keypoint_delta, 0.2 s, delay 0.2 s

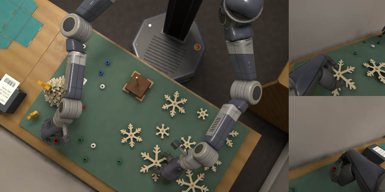R -370 1105 -50, 3 91 -42, -99 -4 -16, 19, tips 15 23 124, 15 71 126, 6 44 74, -10 40 66, -21 39 60. L 60 1096 -139, -38 90 20, 54 4 84, 25, tips 15 -19 125, 15 -74 125, 6 -44 74, -10 -40 66, -21 -39 60. Base. Camera 1173, 0 99 12, 100 0 0

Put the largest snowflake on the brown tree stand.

R500500500496500499504500501t500500500i500499499m500500500r500500500l500500499 L492535489497499497502500505t500499500i500500500m500500500r500500499l500500500 B500500500
